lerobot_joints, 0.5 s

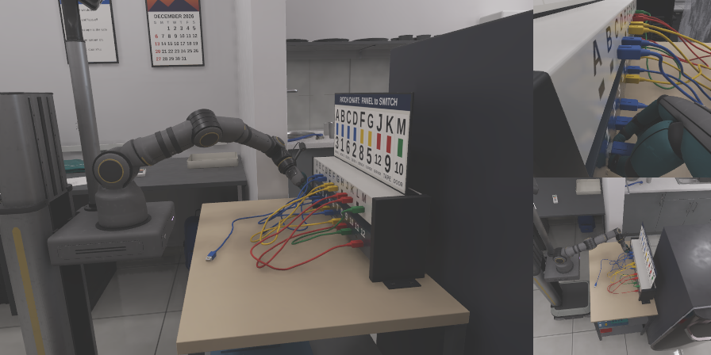R joints 1 64 48 67 86 -84 -2, 643 102 67, 69 -5 -73, -21 -97 -13, 3, tips 7 30 103, 13 54 106, 6 38 53. Torso joints 485. Base. Camera 366 -1004 394, 10 97 -23, 99 -11 -3
{"j1.pos": 1.4, "j2.pos": 63.6, "j3.pos": 48.1, "j4.pos": 66.6, "j5.pos": 86.4, "j6.pos": -84.1, "j7.pos": -2.1, "grip.pos": 4, "thumb_x.pos": 7.4, "thumb_y.pos": 30.0, "thumb_z.pos": 102.6, "index_x.pos": 12.7, "index_y.pos": 53.7, "index_z.pos": 105.7, "middle_x.pos": 5.6, "middle_y.pos": 37.6, "middle_z.pos": 52.7, "t1.pos": 485.2, "forward.pos": 0.0, "left.pos": 0.0, "turn_left.pos": 0.0}

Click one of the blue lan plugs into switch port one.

{"j1.pos": 5.3, "j2.pos": 57.9, "j3.pos": 46.7, "j4.pos": 80.8, "j5.pos": 80.8, "j6.pos": -78.8, "j7.pos": -2.5, "grip.pos": 11, "thumb_x.pos": 8.2, "thumb_y.pos": 24.9, "thumb_z.pos": 103.2, "index_x.pos": 12.7, "index_y.pos": 56.6, "index_z.pos": 105.2, "middle_x.pos": 5.6, "middle_y.pos": 37.1, "middle_z.pos": 54.7, "t1.pos": 485.1, "forward.pos": 0.0, "left.pos": 0.0, "turn_left.pos": 0.0}
